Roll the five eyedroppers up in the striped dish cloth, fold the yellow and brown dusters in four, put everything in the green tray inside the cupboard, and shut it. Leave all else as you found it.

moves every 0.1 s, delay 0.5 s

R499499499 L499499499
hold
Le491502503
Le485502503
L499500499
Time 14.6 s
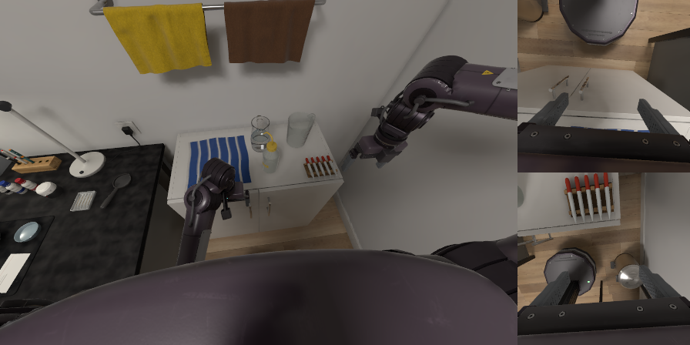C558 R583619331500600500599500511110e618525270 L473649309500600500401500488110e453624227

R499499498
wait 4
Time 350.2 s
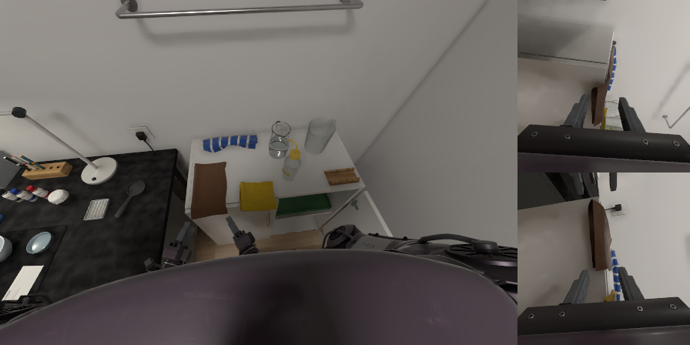C558 R468672303444507582499400508046e557620269 L431672299521507598499400508046e387601231

R494499508e495500498 L503499510e503502500
R493499509e495500499 L504499510e501501500
R493499509e495500500 L505499509e501501500
R494498507e497500500 L504497508
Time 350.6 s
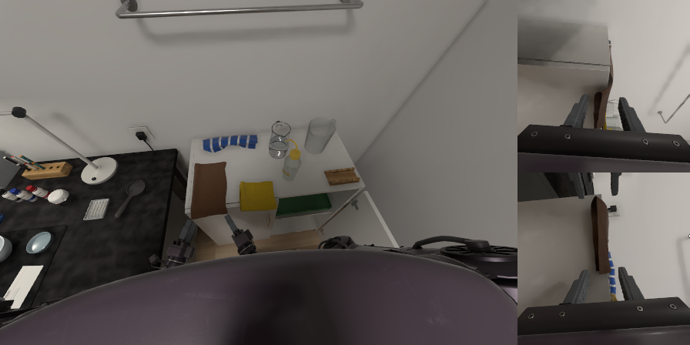C558 R466675307444498583500400498046e552623262 L432675303521498598500400498046e394608228

R496495504e501500501 L503495505
R499493501e505500501 L501493502e496497496
R501492498e508500501 L501492499e495496492
R501492496e508501501 L501491496e495495493
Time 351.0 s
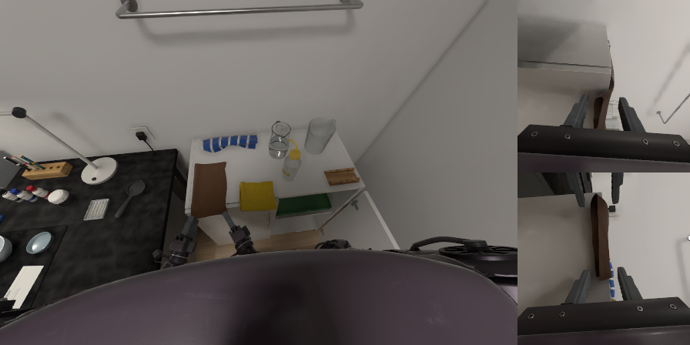C558 R463675311444497583500400496043e549623260 L433675307521497598500400496046e396609227

R501492496e508501500 L502491496e495496495
R501492497e508500499 L501492497e495496495
R501492498e507500499 L501492498e496496495
R501492500e506500500 L501492500e496496496
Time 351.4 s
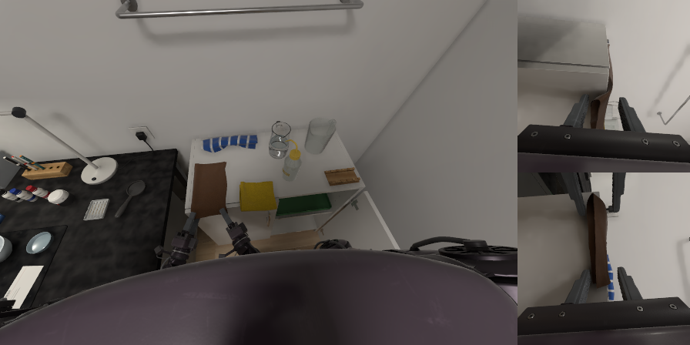C558 R461674313444497583500400497043e550623261 L434673310521497598500400497046e395608227

R501493503e505500501 L500492502e496496497
R501495503e504500501 L500494503e497497498
R501497502 L501497501
L501498500
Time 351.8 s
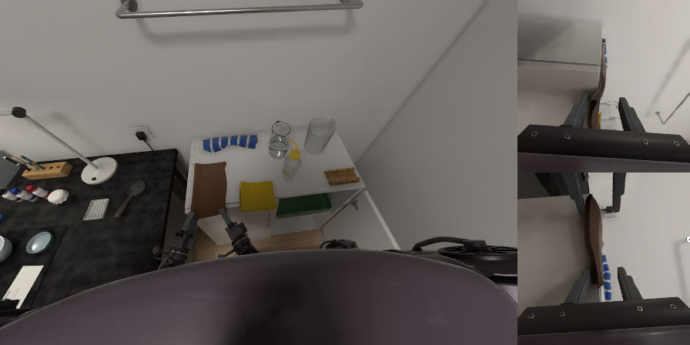C558 R461670312444497583500400497043e553623261 L434670309521497598500400497046e392606224

hold
hold
R501500499500500500493 L501500499501500501493
R501501499e500501494 L501501499
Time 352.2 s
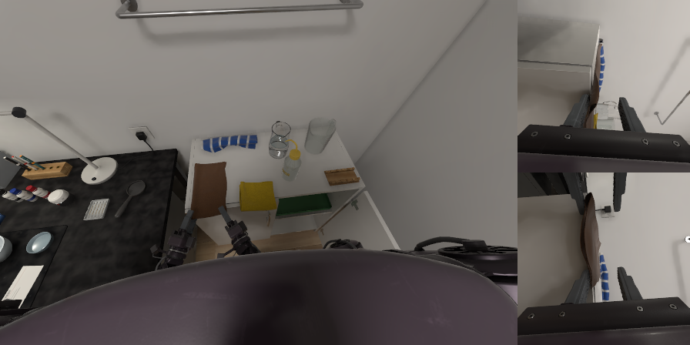C558 R461668313444497583500400497043e556623261 L434667310521497598500400497046e391604223

R501503499e499502491 L501503499500500500500e504503496
R501504499e497502493 L501505499
R500504499500500500493 L501506499500500500493
R501504499500500500493 L501505500
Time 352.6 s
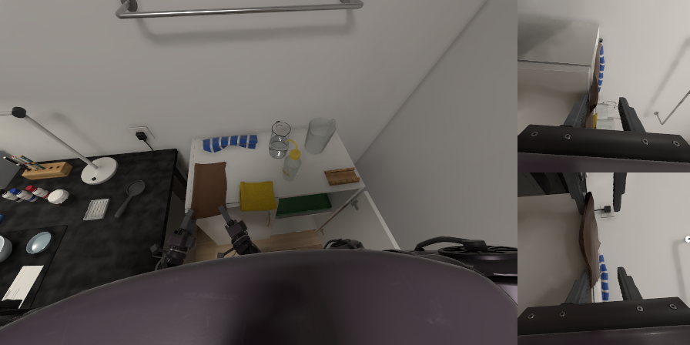C558 R461667314444497583500400497043e556623261 L434667310521496598501400496046e391604223

R501504499500500500493 L501504500500500500493
R501503499500500500493 L501503499
R501503500500500500493 L501503499500500500493
R501502499500500501493 L501503499
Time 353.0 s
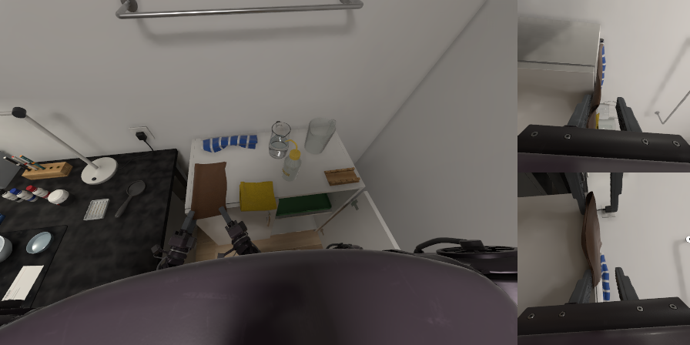C558 R461669313444497583500400497032e556623258 L434669310521496598500400496033e392605222

R501501499500500501493 L501501499500500500493
R501500500500500500494
R501500500500500500496 L501499499500500500496
R501500499500500500497
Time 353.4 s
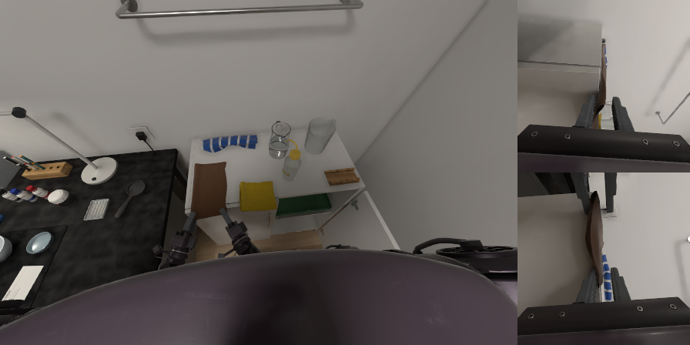C558 R461671314444497583500400497018e554624257 L434671310521496598500400496018e394607222

L501500500500500500497
hold
R501499499500500500497
L500498499
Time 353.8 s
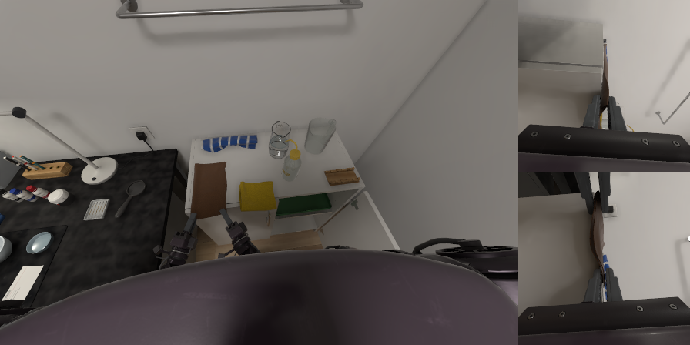C558 R461672314444497583501400497004e554624257 L434672310521496598500400496005e395607222

R501496499498500500500 L500496498497499500500
R501493498495500499500 L501493498494500500500
R501492497493499499500 L501491497493500500500
R502492497492499499500 L501491497493500499500
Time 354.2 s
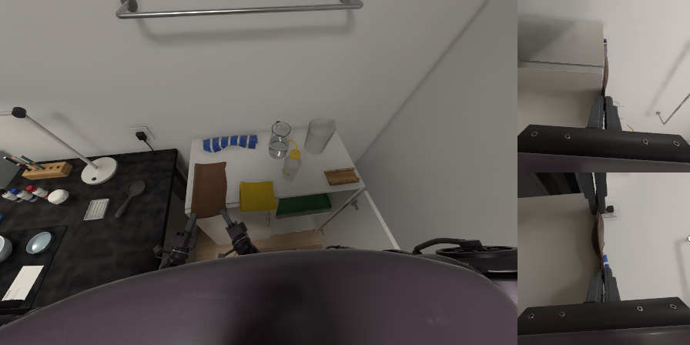C558 R461672313444497583501400497003e554624257 L434672310521496598500400496002e395607222

R501491497492499500500 L501491496492500499500
R501491496493500500500 L501491496492500499500
R501491496493500499500 L501491496493500499500
R502490496492499499500 L502490495493501500500
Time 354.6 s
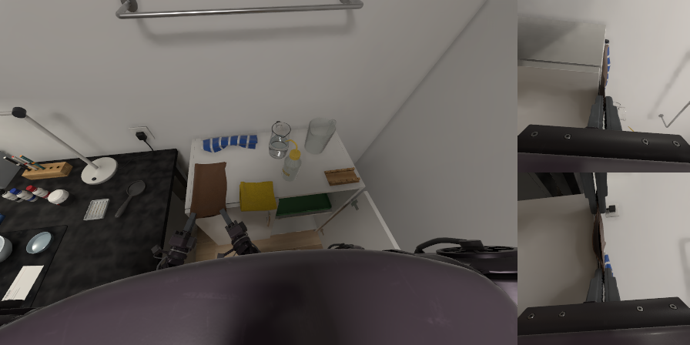C558 R461670313444502583499400502003e557623258 L434670310521502598500400502002e391604222

R502488495492499499500 L502489494492501500500
R502487493491499500500 L502487493491501499500
R502486492490499500500 L502486492490501498500
R502485491490499499500 L502485491490501498500
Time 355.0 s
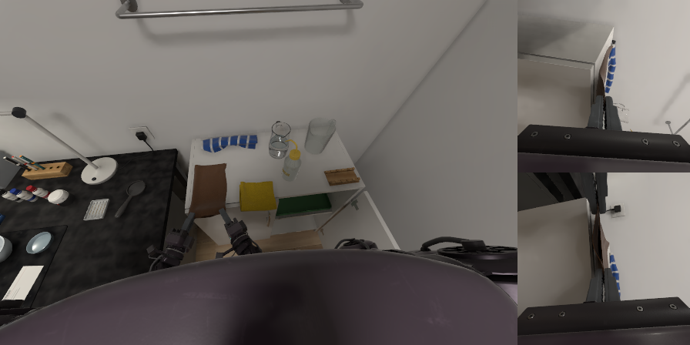C558 R461666312443512581499401514003e564622261 L434666308520513597498401514002e384597221

R502484490490499499500 L501484491490501498500
R502483490490498500500 L501483490490501498500
R502483490489499500500e510495507 L502483490490502499500
R502484490489499499500 L502483490490502499500
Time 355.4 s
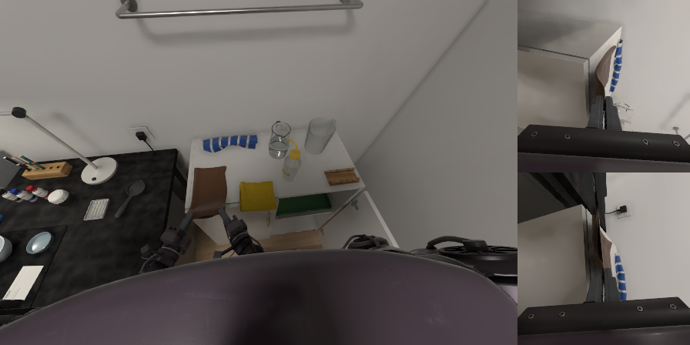C558 R461661309442524578497404527003e570620263 L434661306522526594497404527002e378587221

R502483490490499499500 L501483491489501498500
R502483491490499499500 L502483491489501498500
R502484491490499500500 L502484491490502498500
R502485491491500500500 L502485491491501498500
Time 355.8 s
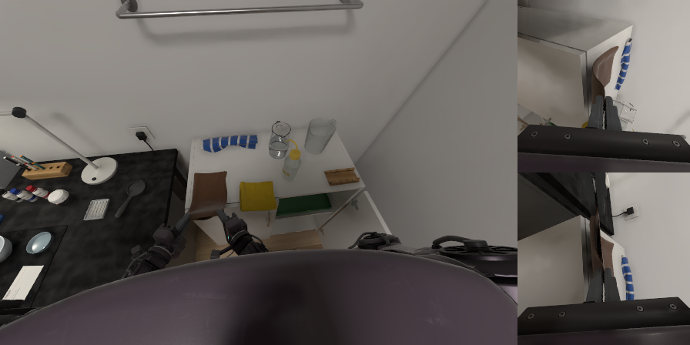C558 R462654305441536572496409542003e576619264 L435655302524539589495409542002e372574222

R502488493493500500500 L502488493493501499500
R502491495495500500500 L501491495495501499500
R501495497497500500500 L501495496
hold
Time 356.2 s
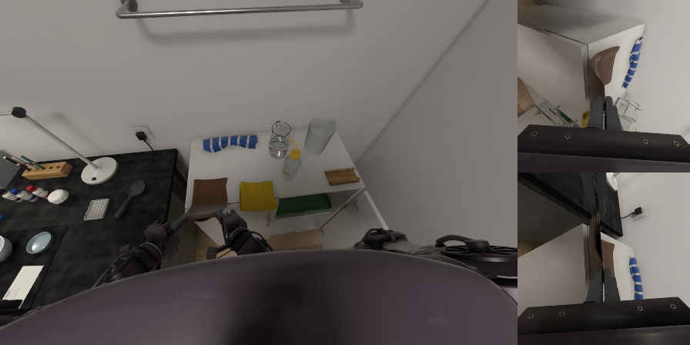C558 R462647301440548564494417556003e579617266 L435647298527553581494417556002e368559223

hold
hold
hold
Re500497510
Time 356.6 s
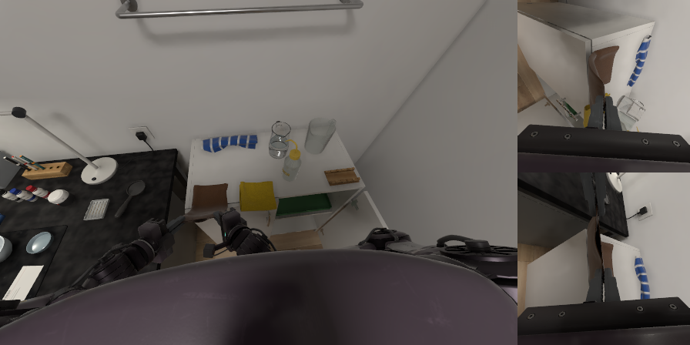C558 R462643299440554559493423563003e580616266 L435643295530559575493423564002e367547223

Re498491524
Re496487533
Re494485535
Re492483534
Re491482533
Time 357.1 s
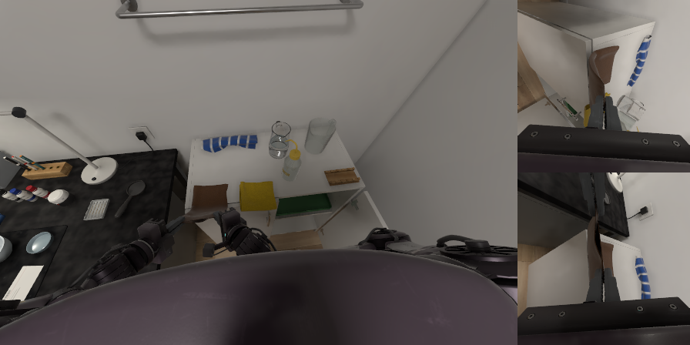C558 R462643299440554559493423564003e580616266 L435643295530559575493423564002e367546223

Re489480532
Re488479531
Re487478529
Re485477528
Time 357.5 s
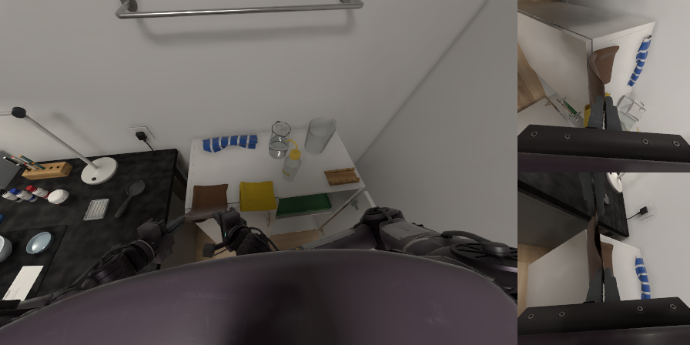C558 R462643299440554559494423564003e579611278 L435643295530559575493423564002e367547223

Re484475526
Re483474524
Re483474521
Re483474519
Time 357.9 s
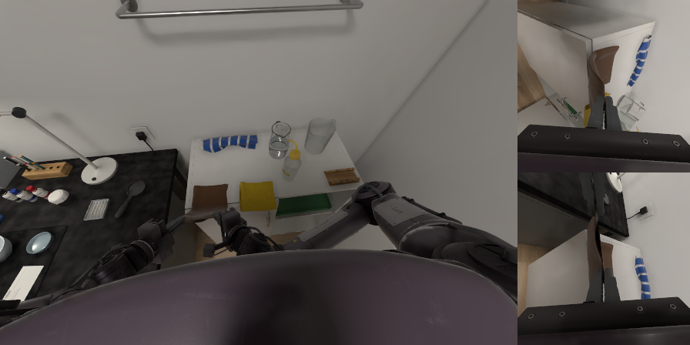C558 R462643299440554559493423564003e574603292 L435643295530559575493423564002e367547223

Re483473517
Re483474515
Re478466517 L501499499
R501499497e483473511 L500499499
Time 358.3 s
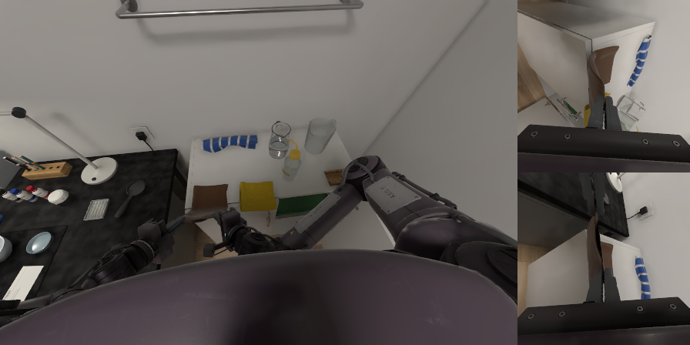C558 R462643299440554559494423564003e566592304 L435643295530559575493423564002e367547223

R503500492e480477508 L501498494
R501498490499500500500e491492502 L502498492499500500500
R500499495495500500500 L502499498496500500500
R500499505493499500500 L501499506493500499500
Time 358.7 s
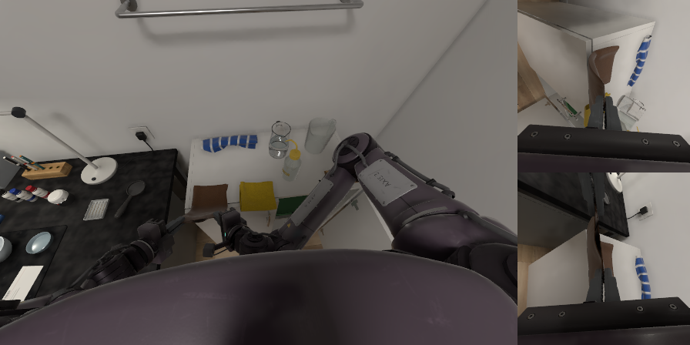C558 R462642299440554559493423563003e558581311 L435642295530559575493423564002e367546223

R502500512491499500500 L501499511491500499500
R502500513490499500500 L501500512490500499500
R501500513490499500500 L499500512489500499500
R500501512490499500500 L497501511489500499500
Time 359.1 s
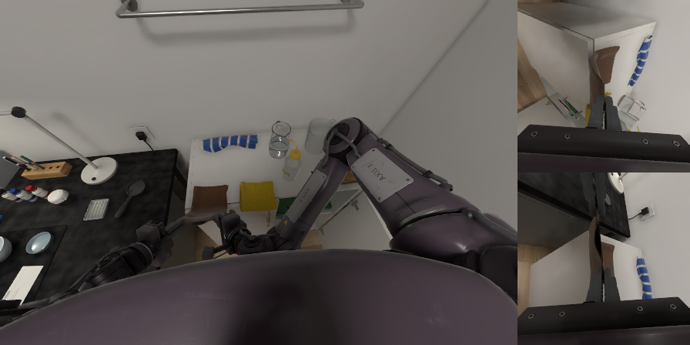C558 R462642297440556557493425566003e555575314 L436643294530561573493425566002e368545223

R500502512489499499500 L498501511490500499500
R501501512489499499500 L500501511490500499500
R501501511490499499500 L500501511489500499500
R501502510490499499500 L499501510489500500500
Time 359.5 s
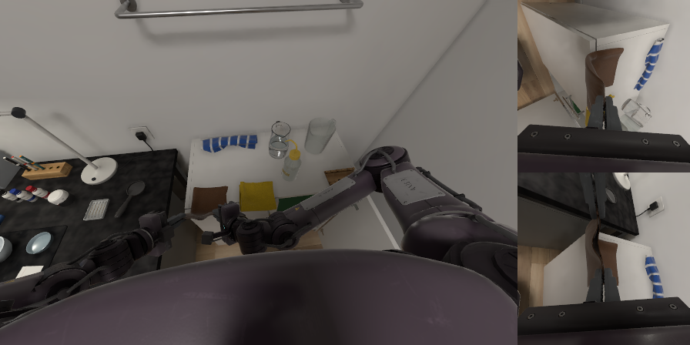C558 R461642301440563549492434575003e574585306 L435643298531569565492434574002e367542223

R500503510490500498500 L499502509490500501500
R500503510491500498500 L499503509490500501500
R500504509491500498500 L499504509490499501500
R500505509491500498500 L499505509490499501500
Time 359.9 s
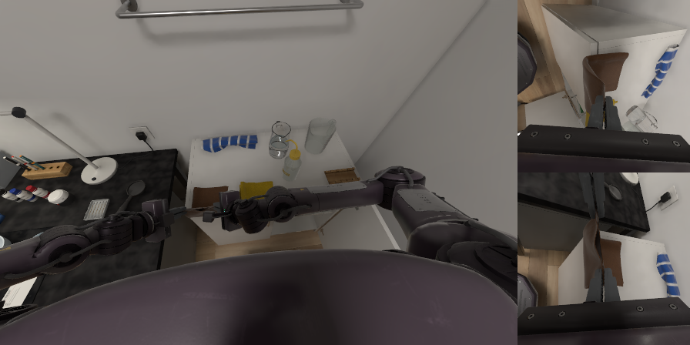C558 R461643307440570538491447584003e583593297 L434643304532578554490446584002e368543223

R501506509491500498500 L499507509490500501500
R501506510491500498500 L500507509490500501500
R500507510491500498500 L500507508490499502500
R500507509490501498500 L499507508491499502500
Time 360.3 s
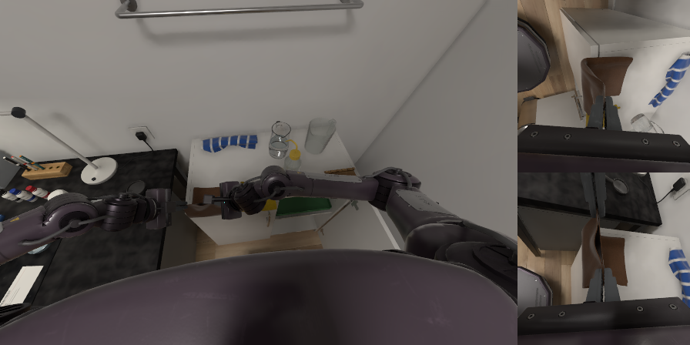C558 R461645313442577526490462592003e579595297 L434645309532586540490461592002e367557227

R500507509491501498500 L499507509491499501500
R500506509492500498500 L500507508491500501500
R500506509492500498500 L500507508491500501500e510514526
R500507509492500498500 L500508509492500501500e510509526
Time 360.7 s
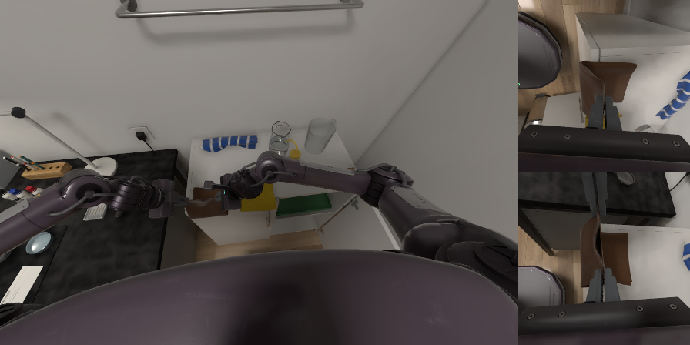C558 R460647317444581516489473596003e576595299 L433647313531591528490474596002e369567233

R500508509492500498500 L500508509492500501500e510506526
R500508509492500498500 L500508509492500500500e510502527
R500509509492500498500 L500509509492500500500e510500527
R500509509493500498500 L500509508492500500500e511499527
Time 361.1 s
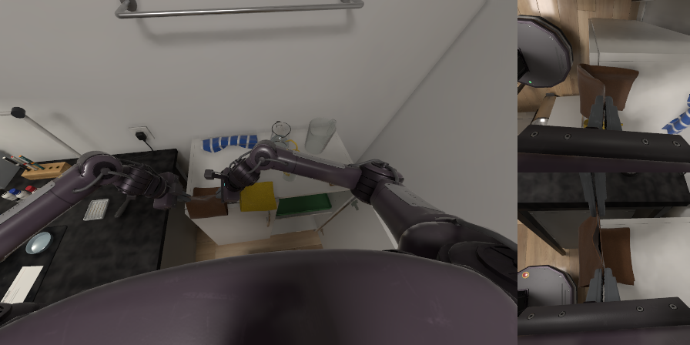C558 R460651321447584505489487599003e571594301 L433651317529594516489487599002e373577243

R500509509493500499500 L500509508492500500500e512500526
R500508508493500499500 L500508508493500501500e514501526
R500508507494500498500 L500508507494500501500e513501522
R501508507495500498500 L500507507494500500500e513500520
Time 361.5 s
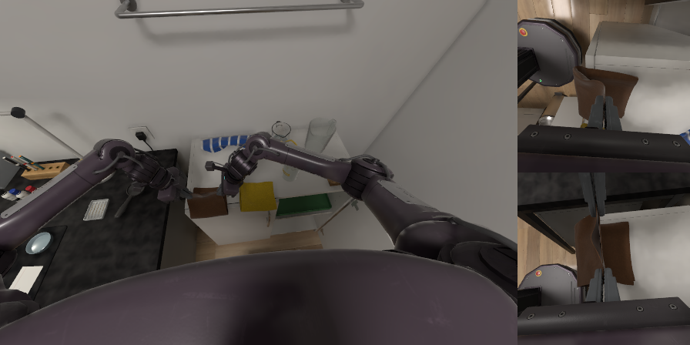C558 R459655326450586493489502599003e563593303 L432656322529596502489501599002e378579256

R500508507495500498500e482490506 L500508507495500499500e514500520
R500508507495500498500e479488506 L500508507495500499500e514500520
R500508507495500498500e477490504 L500509507495500500500e516498521
R501508506495500498500 L500508507495500500500e517498522
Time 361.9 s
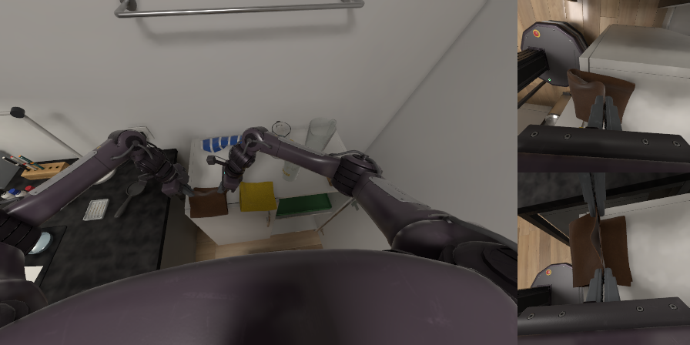C558 R459659329451586485489511599003e559591304 L432659326529596493489511599002e382579264

R501507506495500499500 L500507506495500500500e517498520
R501506504496500499500 L500506504496500500500e516498517
R501503502
L501500499
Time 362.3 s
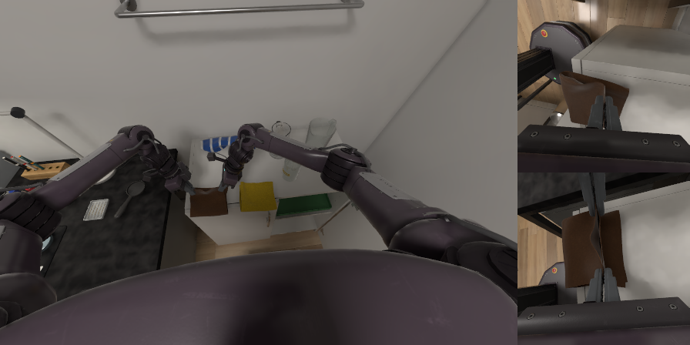C558 R458663333454586478489519598003e551588307 L431663329530594485489519598002e387579272

hold
hold
hold
hold
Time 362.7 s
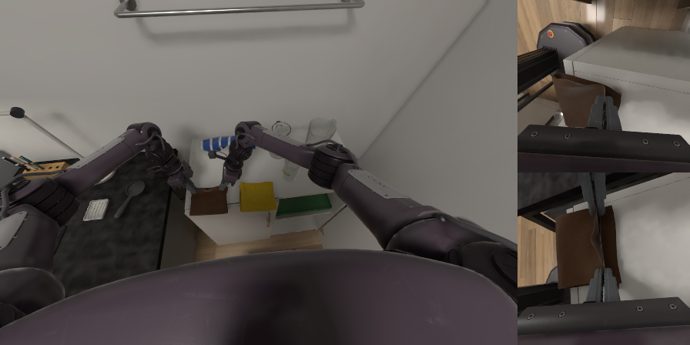C558 R458667335456585472490526596003e542585307 L431667332530593479490526596002e393578279

R501501500503499500500 L501501501502500500500
R501503501505499501511 L501503502505500500511e496498498
R502502501505500501500 L500502501505500501500e495496498
R502499501504501501519 L500499501504500501519
R501498501503500501500 L501498501504500500500e497496499
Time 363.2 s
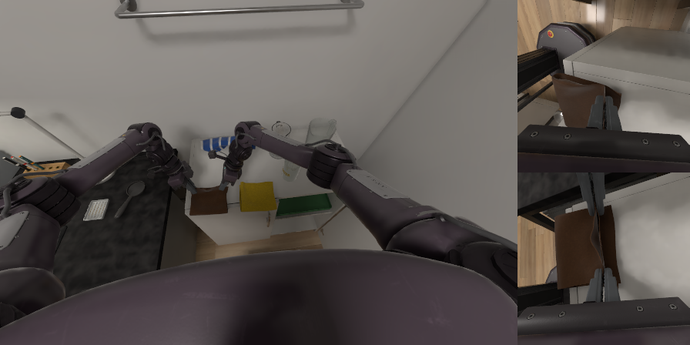C558 R458667336456585472490526596003e541585307 L431667332530593479490525596002e394578279

R500498502503500500509 L501497502504500500523e497494501
R501497504503500500500 L500496504503500501500e499494502
R501495505504500501500 L500495505503499501500e500495503
R500491506504500501500 L501492506504500500500
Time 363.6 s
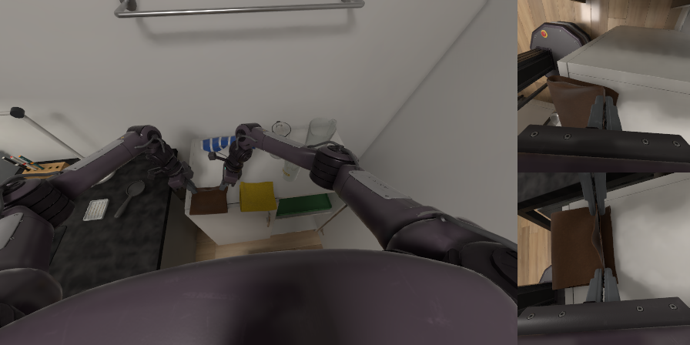C558 R458668336455587477489520597003e544586307 L431668333530594484490520597002e392577278

R500489505504500500500 L501489507504500500500
R501492503 L500492503
R501496501501500500503 L500496500501500500503
hold
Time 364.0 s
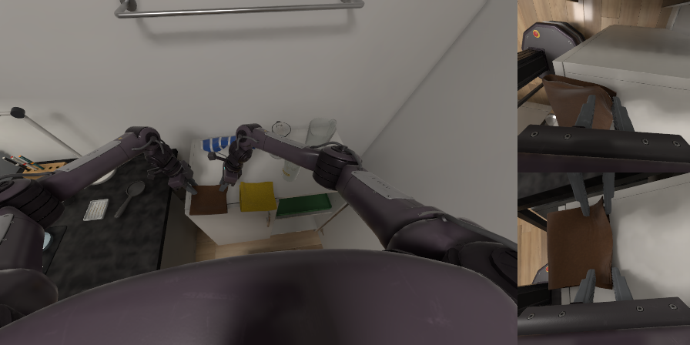C558 R458667338455587481489516598026e546586307 L431667334529595489489515598025e390575277

hold
hold
hold
hold
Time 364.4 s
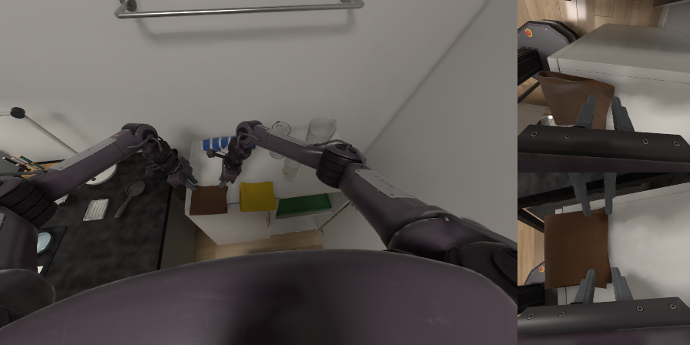C558 R458664341455588486489510599026e548585308 L431664337529595493489511599025e388573276

hold
R502494495503500501500 L499489497502500501500
R501487492507500501500 L498477496505500501500
R501481488511500501500 L496465494508500501500
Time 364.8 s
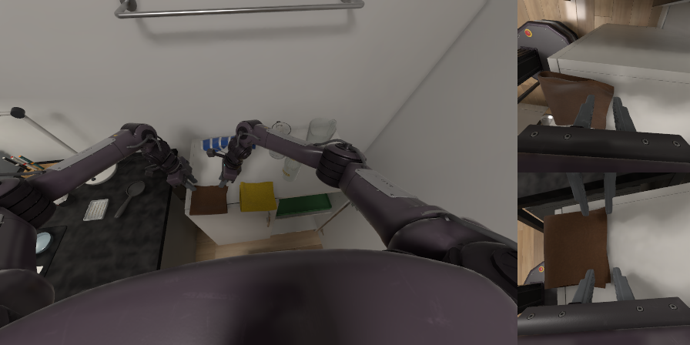C558 R458664341455588486489510599029e548585308 L430664337529595493489510599028e388573275

R501480485514500502500 L494457493510500501500
R501485483515500502500 L494455494511500501500
R500491483516500503503 L495457495511500501500
R500496481517500503500 L495461496510500500500
R501499478517499503504 L496463496510501499500
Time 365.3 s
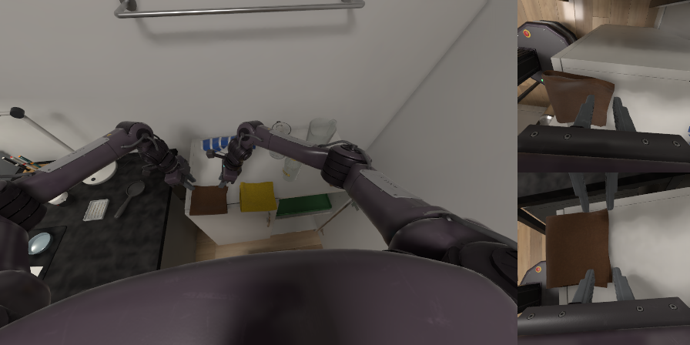C558 R458661339454588490489505599029e552586307 L430659336528596497489507599028e385571272

R500499476517499503500 L497464496510501500500
R500498475517500503500 L497465496510500500500
R500498475517500503500 L496465496510500499500
R500498476517499503503 L496464496510501499500
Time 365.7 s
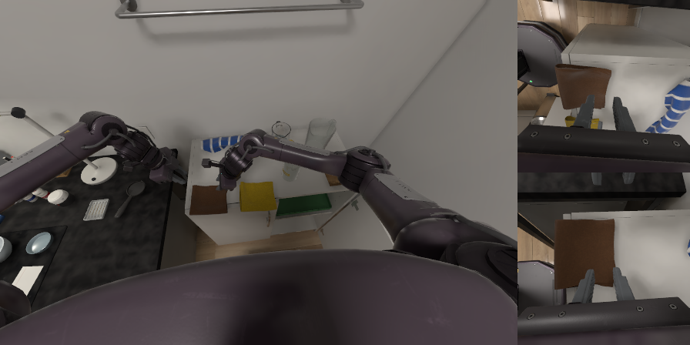C558 R457655333451587510489482598029e564589306 L427641334527596512489490599028e375564261

R500498478517499504500e500491507 L497464497511501500500
R499497481517500504500 L497464497511500500500
R499498483517501503500 L497464497509500500500
R499502483517501502503 L497464497509501500500
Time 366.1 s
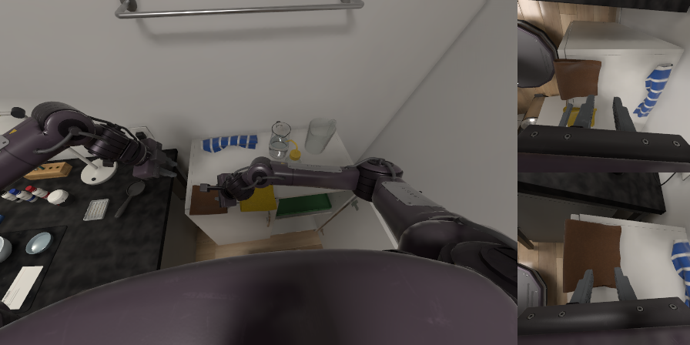C558 R457655323448579532490457590033e571593301 L425625333527592527489475596028e370559250

R499507485517501502500 L497465497509501499500
R499509486517501502500e433495502 L497466497509501499500
R499510487517501502500e447520484 L497466498509501500500
R500511487516501502500e473544468 L498467498508501500500
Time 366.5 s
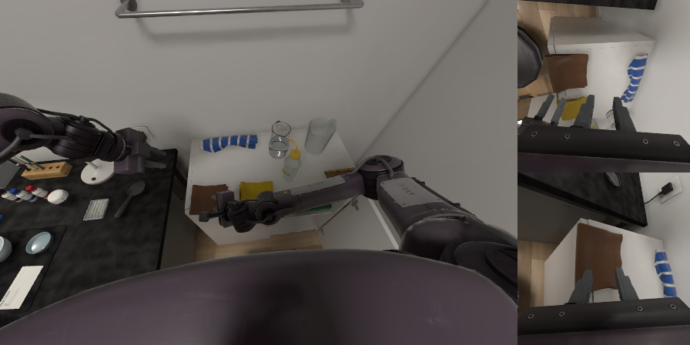C558 R457654314444566550491435576036e571589304 L422609332528587542490460591028e368553239

R502508490510501502500e501545468 L501478498505501500500
R503502496504502501500e521534476 L502491499
Re528527479
Re528523479 L501500500
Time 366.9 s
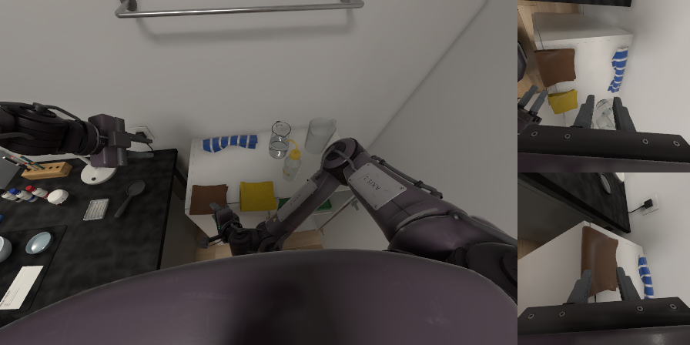C558 R456656307443550566493418556039e548584309 L421594331529580553490448585028e367549229

Re527521477
Re525520475
Re523519473
Re521518471
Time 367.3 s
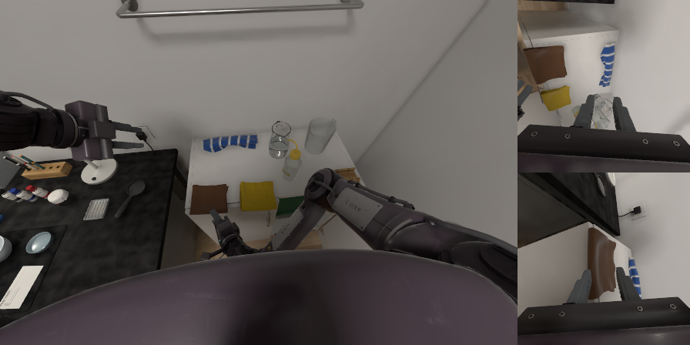C558 R456660304444538573495410543039e545600298 L420584331530575559492441580028e367548226

Re518516469
Re516514468
Re513513466
Re511512465
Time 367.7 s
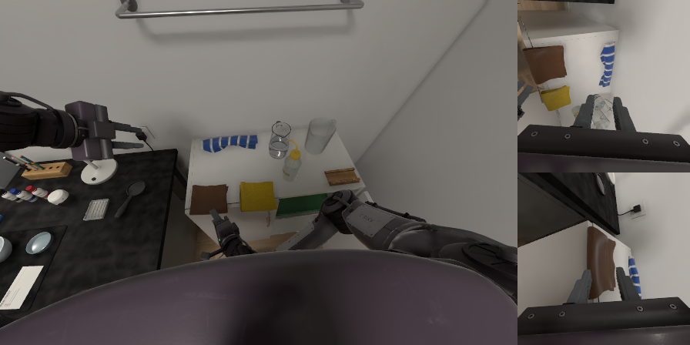C558 R455660304444538573495410543039e557610287 L420585331530576558492441580028e367548225

Re509510464
Re506508463
R501500499502500501503e503507464 L501497499501500500500
R500506496508500501500e495505475 L500484498504500500500
